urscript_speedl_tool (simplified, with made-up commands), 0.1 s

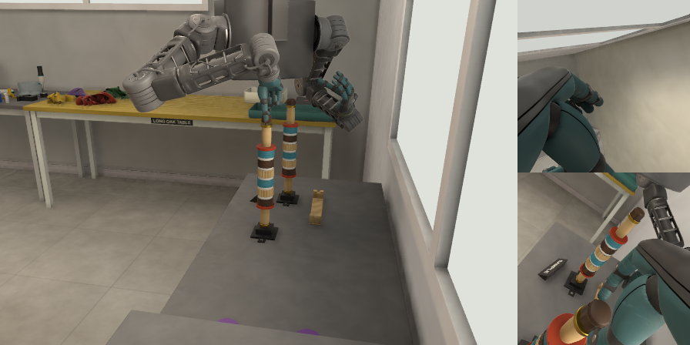R 28 289 1307, 0 100 0, 26 0 96, 22, tips 11 21 125, 18 71 126, 7 45 70, -10 42 62. L 239 203 1489, -77 -63 -10, -35 29 89, 96, tips 15 12 123, 21 -106 124, 4 -106 125, -13 -107 122. Base. Camera 695, 0 34 94, 100 -1 0

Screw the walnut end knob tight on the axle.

right: speedl(in_tool([0.000, 0.000, 0.000, 0.00, 0.00, 0.00]), a=5)
right: rq_move(225)
right: set_thumb([-0.030, 0.029, -0.009])
right: set_index([0.035, -0.021, -0.009])
right: set_middle([0.000, 0.000, 0.000])
right: set_ring([0.000, 0.000, 0.000])
left: speedl(in_tool([0.000, 0.000, 0.000, 0.00, 0.00, 0.00]), a=5)
left: rq_move(0)
left: set_thumb([0.000, 0.000, 0.000])
left: set_index([0.000, 0.000, 0.000])
left: set_middle([0.000, 0.000, 0.000])
left: set_ring([0.000, 0.000, 0.000])
set_base([0.000, 0.000, 0.00])
